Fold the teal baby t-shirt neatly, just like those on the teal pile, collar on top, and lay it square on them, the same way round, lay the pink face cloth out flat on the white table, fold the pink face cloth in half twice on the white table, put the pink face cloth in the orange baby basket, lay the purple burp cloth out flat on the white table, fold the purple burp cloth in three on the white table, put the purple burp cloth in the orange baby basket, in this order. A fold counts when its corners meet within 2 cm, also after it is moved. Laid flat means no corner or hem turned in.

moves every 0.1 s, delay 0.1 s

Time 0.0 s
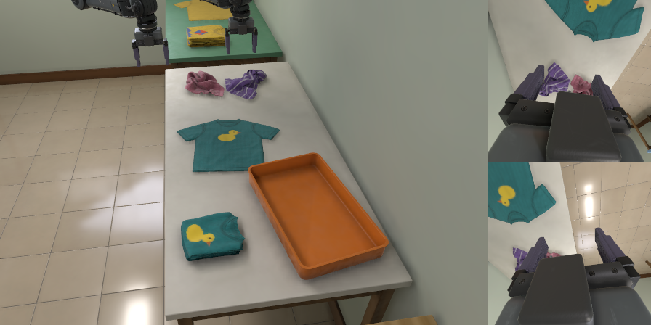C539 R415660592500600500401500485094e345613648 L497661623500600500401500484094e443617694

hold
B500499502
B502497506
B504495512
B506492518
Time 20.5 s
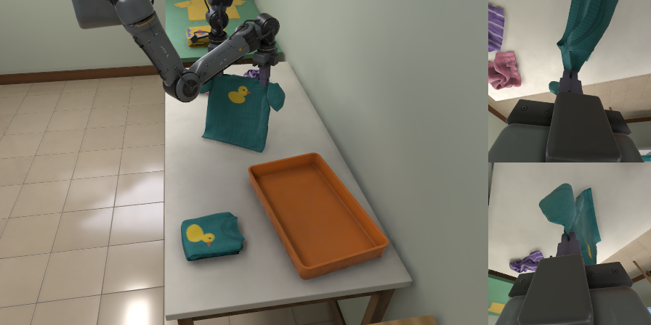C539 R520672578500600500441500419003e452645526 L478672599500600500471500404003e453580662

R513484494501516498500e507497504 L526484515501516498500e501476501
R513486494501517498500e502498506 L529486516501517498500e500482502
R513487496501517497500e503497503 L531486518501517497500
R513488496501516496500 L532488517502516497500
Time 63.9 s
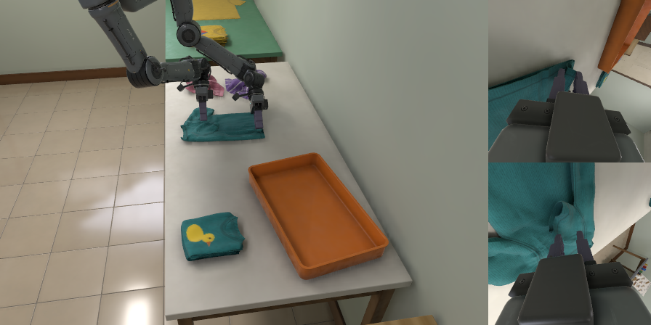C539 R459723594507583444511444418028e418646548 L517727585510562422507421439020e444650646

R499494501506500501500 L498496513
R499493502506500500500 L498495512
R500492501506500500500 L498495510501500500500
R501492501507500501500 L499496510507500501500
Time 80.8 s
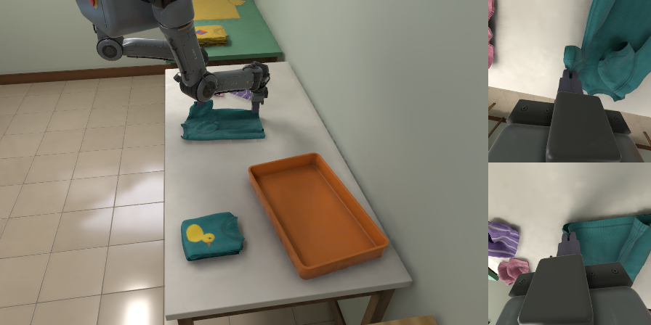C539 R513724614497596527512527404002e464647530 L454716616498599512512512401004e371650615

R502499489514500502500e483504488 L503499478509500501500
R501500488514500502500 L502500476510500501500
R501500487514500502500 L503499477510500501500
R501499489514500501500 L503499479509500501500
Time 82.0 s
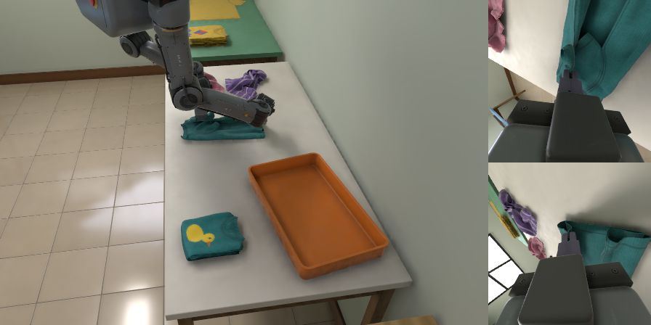C539 R514726602491570571509571430002e455650522 L457719593493586550510550414004e394649619

R501502498505500501500 L500508493504500500500
R500502498505500501500 L500507494504500500500
R500503497504500500500 L501506495504500500500
R500503497503500500500 L501506496503500501500
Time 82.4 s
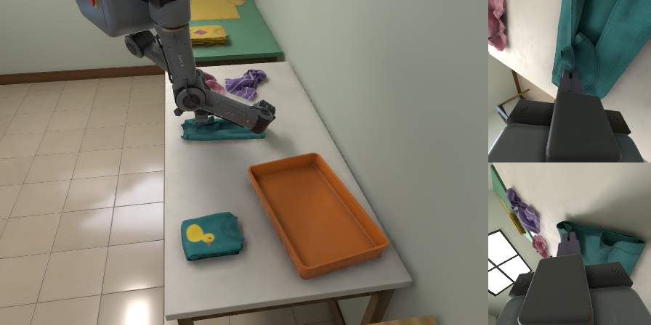C539 R514727601490564576508577436002e458650521 L457723590493583556510556418004e400648616

R500502499503500501500 L500505497503500501500
R500501500 L500503498
R500500500501500500500
R500500500
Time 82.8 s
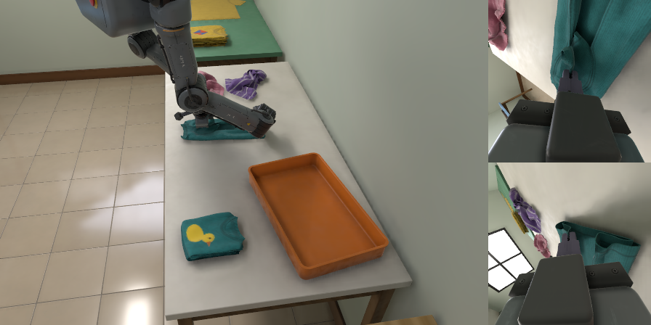C539 R514727601490562578507579439002e459650521 L457724589492581558510559420004e403647614

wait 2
R500500500500500500519 L500500500500500500524
hold
R500501499
R500501498
R501500498 L500500499
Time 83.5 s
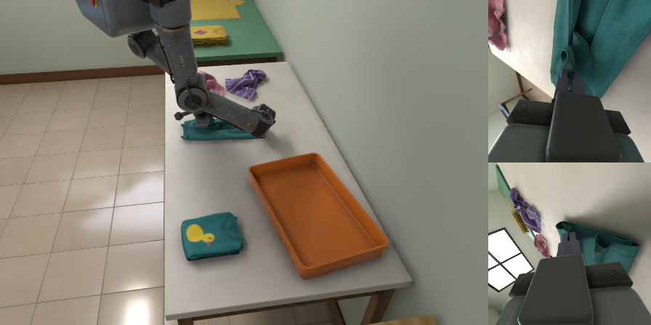C539 R514728600490562578508579439002e459650521 L457724589492581558510559420017e403647614

R501500497
R501500496 L501500499
R500500496 L501500498
R500500495 L500499498498500499500
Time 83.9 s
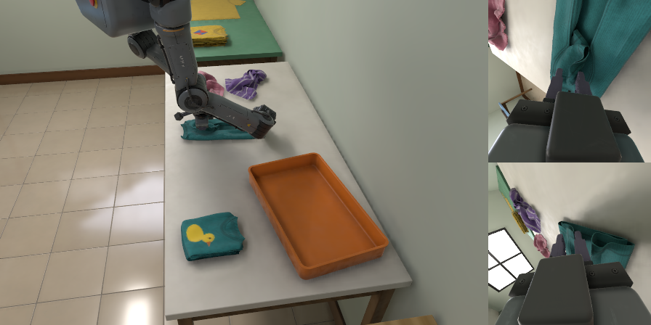C539 R514728599490561578508579439021e459650520 L457724588492581558510559420028e404647614

R501499494 L500498498497500499500
R501498493 L500498498497500500500
R502498491 L501496496496500500500
R502498489 L501495495496500499500
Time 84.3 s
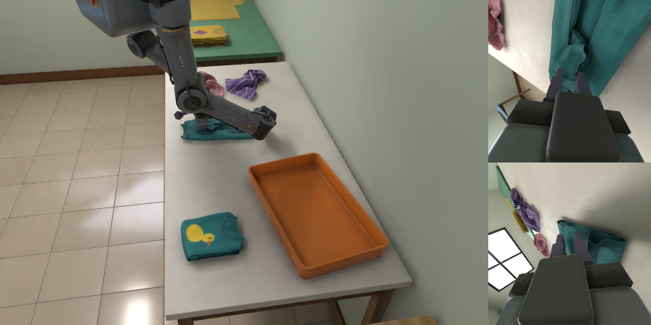C539 R515727597490561578508579439021e459650519 L457724587493583555510556418028e402648614

R501496490 L500494496496500499500
R501495490 L500494497496500500500
R501496490 L500494497496500500500
R502496490499500500500 L501493497496500499500
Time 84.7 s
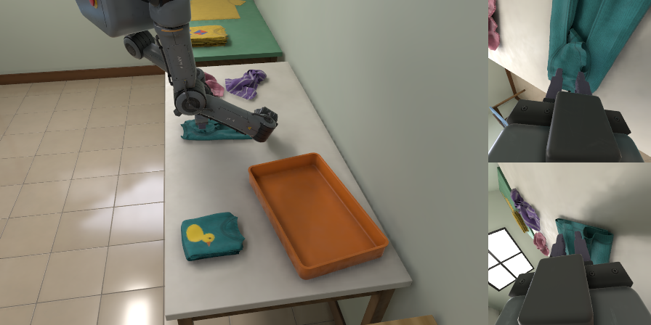C539 R515726592490562578508579439021e458651516 L458721586494587550511550414028e399648615

R502495490493500499500 L500492499493500499500
R501494490486500498500 L500491501491500499500
R500493491484500498500 L500491503490500499500
R500491491484500498500 L501489503490500499500e480504496
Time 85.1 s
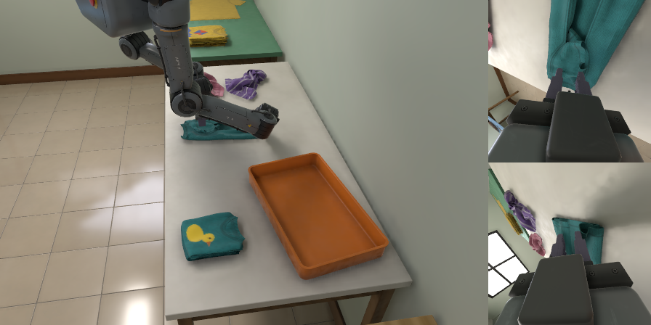C539 R516723587491570571509571431021e455651515 L458718585495591541512541409028e394649616

R501487490483500498500 L501487506490500499500e479504493
R501485490483500498500 L501486507490500499500e478503491
R501483491483500498500 L500485509490500498500e478502488
R500482490483500498500 L501484510490500498500e478501482
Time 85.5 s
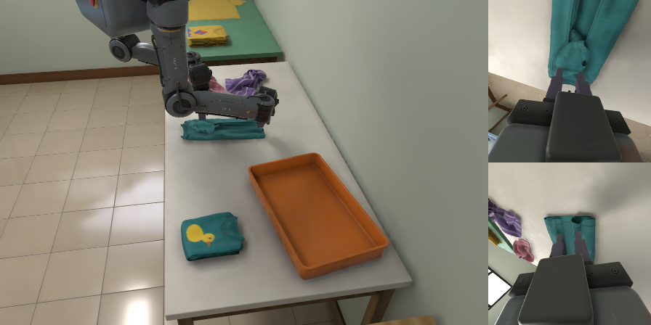C539 R516718583494586551511551415021e450651515 L458712587496597525512526404028e384651613

R500480490484500498500 L501483511490500499500e480500476
R500481491485500498500 L500483512491500499500e484499472
R500488495490500499500 L499490508495500499500e491499481
R500496499 L500497503e498500494
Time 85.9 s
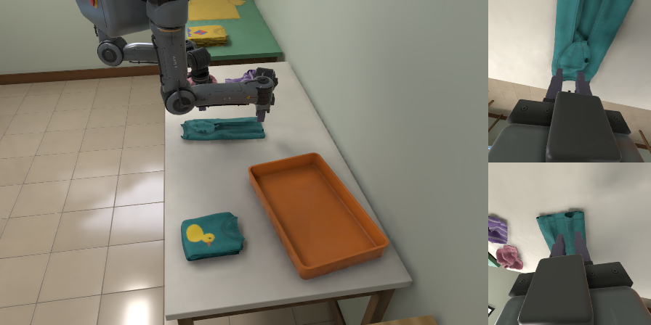C539 R516710578497596529512529405021e449651518 L458705592499599510512510401028e375651603

L501500500500500500500e500500501
hold
hold
R500500500
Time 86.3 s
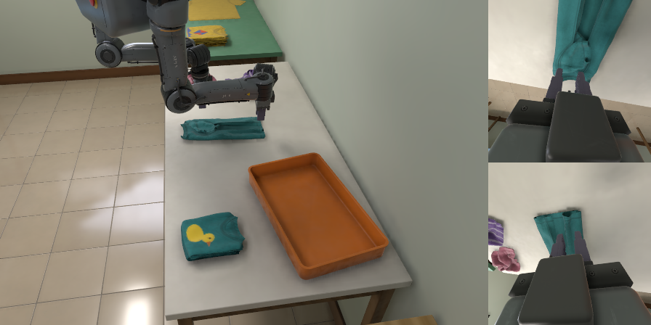C539 R516708578497597525512526404021e450650519 L458704593499600509512509401028e375651601

Le497500506
Le494500512
Le494500515
Le495500514
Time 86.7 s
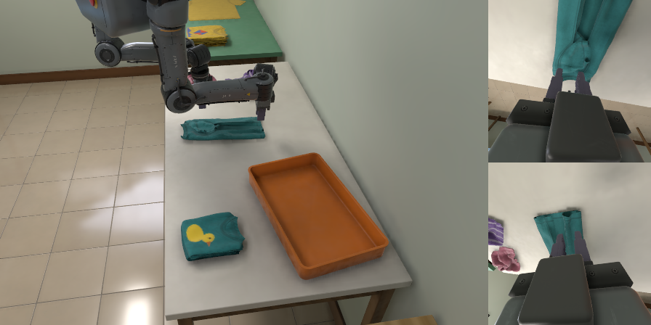C539 R516708578497597526512526404021e450650519 L458704593499600509512509401028e374651604

Le496500514
Le497499514
Le499499513
Le500499512
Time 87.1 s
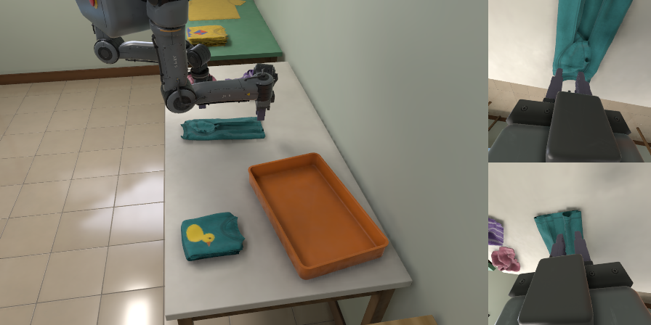C539 R516708578497597526512526404021e449650519 L458704593499600509512509401028e372651610

Le501499512
Le503499512
Le504499511
Le505499511
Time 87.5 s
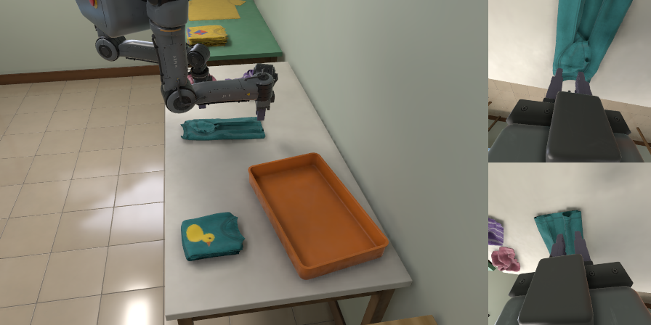C539 R516708578497597526512526404021e450650519 L458704593499600509512509401028e372651615

hold
Re511501495
Re519502490
Re521501488
